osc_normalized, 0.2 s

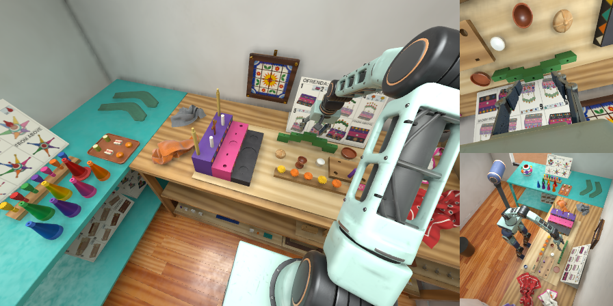R 686 -30 156, 34 0 -94, 0 100 0, 76. Base. Camera -8 158 751, 59 19 -79, 30 -95 0

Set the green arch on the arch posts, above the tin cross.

[0.080, -0.048, -0.130, 0.000, 0.000, 0.000, -0.10, 0.000, 0.000, 0.000]
